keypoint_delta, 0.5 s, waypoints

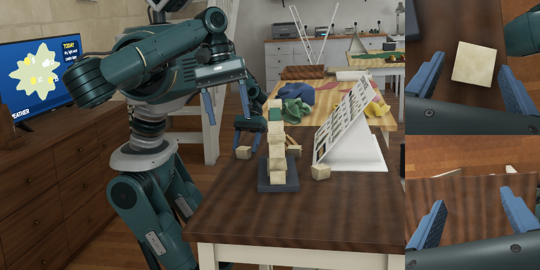R 42 232 1007, 14 96 -23, -98 17 11, 66. L 114 490 1600, -30 81 -50, -86 0 51, 66. Base. Camera 522, -2 26 97, 100 7 0

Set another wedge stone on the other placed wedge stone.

L495509495528501482475500514
